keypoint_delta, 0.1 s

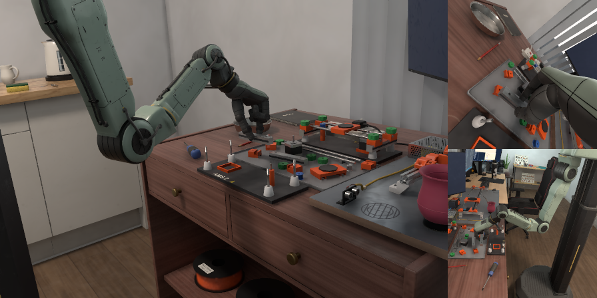R 72 318 1168, 17 97 -19, 76 -1 64, 5, tips 19 39 148, 21 71 150, 8 53 77, -13 51 68. Base. Camera 412, -2 30 96, 100 6 0

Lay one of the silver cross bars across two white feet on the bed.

R480481491514500509501500508t503521492i503480492m500499500r500500500 B500500500
